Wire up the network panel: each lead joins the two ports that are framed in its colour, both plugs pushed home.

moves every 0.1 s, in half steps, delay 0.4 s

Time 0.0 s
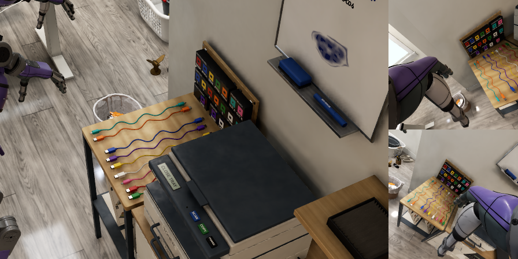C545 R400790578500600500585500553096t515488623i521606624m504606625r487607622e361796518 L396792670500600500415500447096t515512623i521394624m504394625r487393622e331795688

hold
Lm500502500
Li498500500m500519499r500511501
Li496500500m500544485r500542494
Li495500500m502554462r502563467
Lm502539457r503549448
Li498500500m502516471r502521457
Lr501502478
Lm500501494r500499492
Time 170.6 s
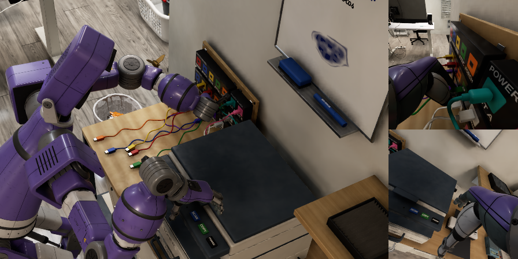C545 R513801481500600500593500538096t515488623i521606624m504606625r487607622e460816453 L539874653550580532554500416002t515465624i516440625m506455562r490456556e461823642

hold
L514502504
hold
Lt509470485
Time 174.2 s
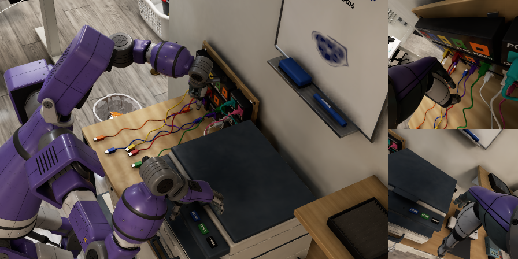C545 R513801481500600500593500538096t515488623i521606624m504606625r487607622e460816453 L520866651490596475499475403007t515469625i515437625m507457574r490460567e451812659

L463524499460546514500
L466522500460546510500
L466522500459546508500
L465522498459546504500
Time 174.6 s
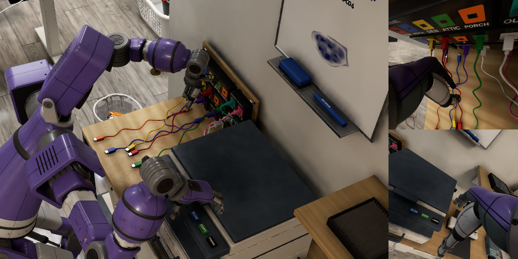C545 R513801481500600500593500538096t515488623i521606624m504606625r487607622e460816453 L509871651461581456474445420007t515469625i515437625m507457574r490460567e446818665

L465522498459544499500e480524518
L463522499458544493500e476522522
L461522498459544490500e473528521
L457524496458544486500
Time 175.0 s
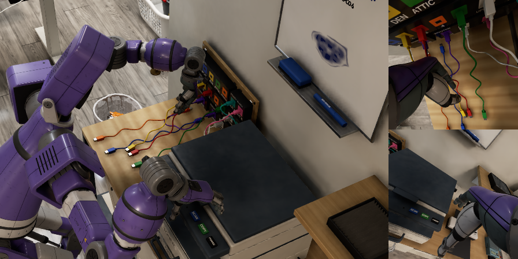C545 R513801481500600500593500538096t515488623i521606624m504606625r487607622e460816453 L502875650444567451459426447007t515469625i515437625m507457574r490460567e444822668

L454526495459542483500
L451528497459540479500
L451528497459540474500
L451528497462538471500
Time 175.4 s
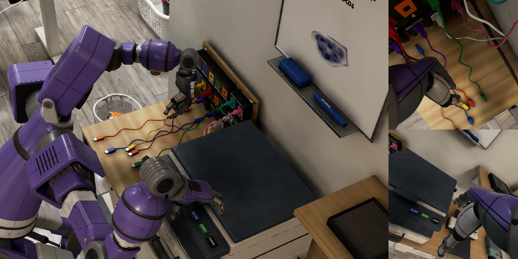C545 R513801481500600500593500538096t515488623i521606624m504606625r487607622e460816453 L492879649430555454442419491007t515469625i515437625m507457574r490460567e437829673

L455526497464536467500
L458528498465534464500
L462528497466532462500
L464530496468530458500e453524514
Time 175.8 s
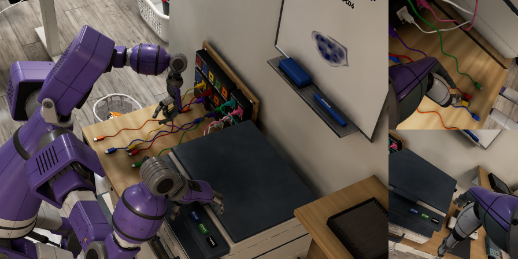C545 R513801481500600500593500538096t515488623i521606624m504606625r487607622e460816453 L482885649428555459432434531007t515469625i515437625m507457574r490460567e427837678

L464536496471528454500
L466546496474526455500
L468554495477522458500
L473556492484514470500
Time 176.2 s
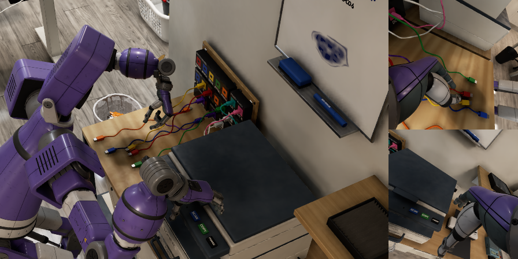C545 R513801481500600500593500538096t515488623i521606624m504606625r487607622e460816453 L474891648435565461428465561007t515469625i515437625m507457574r490460567e416843681

L480548492491508482500
L488530495
L496512497499502498500
hold
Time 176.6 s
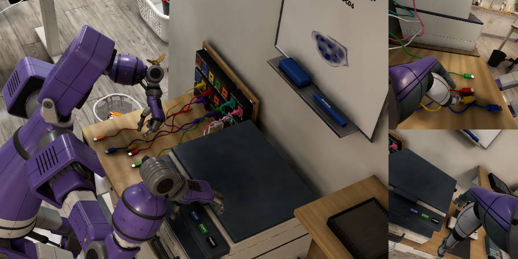C545 R513801481500600500593500538096t515488623i521606624m504606625r487607622e460816453 L468902647450576458433496574007t515469625i515437625m507457574r490460567e407850682

hold
L484508488
L472514477
L468520474
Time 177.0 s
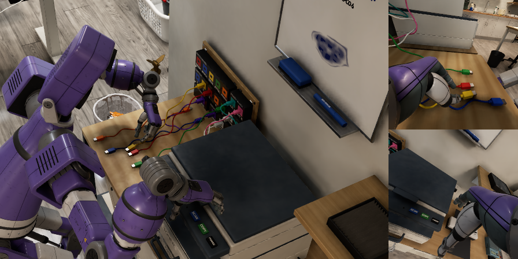C545 R513801481500600500593500538096t515488623i521606624m504606625r487607622e460816453 L467906646452577458435500576007t515469625i515437625m507457574r490460567e406852681

L478520480
L487522489
L493522495
L496516497
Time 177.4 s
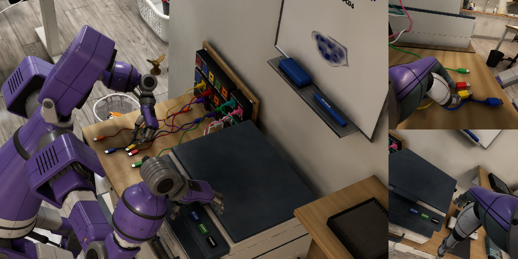C545 R513801481500600500593500538096t515488623i521606624m504606625r487607622e460816453 L462909642451577458435500576007t515469625i515437625m507457574r490460567e402852682

Le503496501
Lt498494500i500504500
hold
Lt498498499i500505500
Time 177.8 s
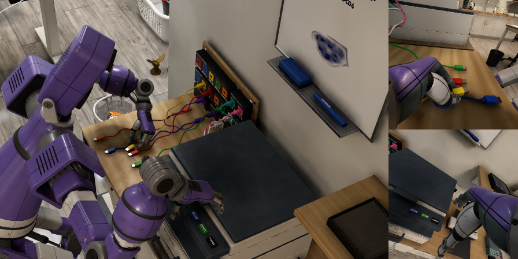C545 R513801481500600500593500538096t515488623i521606624m504606625r487607622e460816453 L461912641452577458434500575007t517469625i515437625m507457574r490460567e401854681

Lt499492498i501506499r500500499
Lt500480493i503517494m500500497r500500497
L498506496t502469488i505526488
Lt502466485i506528485m500500497r500500497
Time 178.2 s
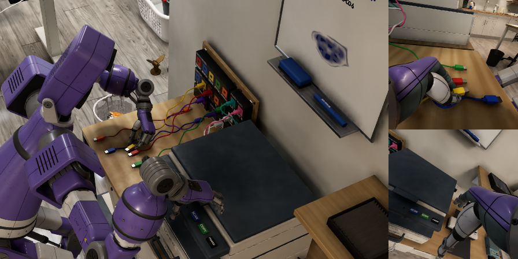C545 R513801481500600500593500538096t515488623i521606624m504606625r487607622e460816453 L461912641451577458435500576005t517468625i515440626m507457574r490460567e402853682

Lm500500497r500500497
Lm500500497r500500497
Lm500500497r500500497
Lm500500497r500500497
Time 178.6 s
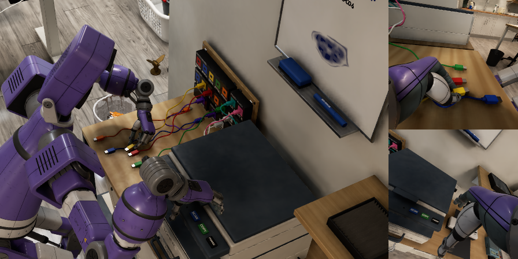C545 R513801481500600500593500538096t515488623i521606624m504606625r487607622e460816453 L461912641451577458435500576002t517467625i516442625m507456572r490460563e402853682

L502490499502498504500
L507464501505496509500m500500497r500499498
L514440504513490520500
L517430507523482535500m500500497r500499498
L521436509530476543500
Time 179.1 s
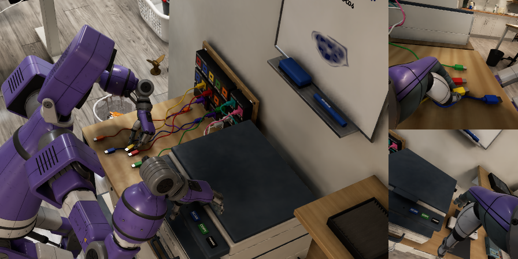C545 R513801481500600500593500538096t515488623i521606624m504606625r487607622e460816453 L461912641451577458435500576002t518467625i516442625m507456568r490460559e402853682

L530442514534472543500
L540450520536470542500m500499499r500498499
L550452526537466539500
L552456525538464534500
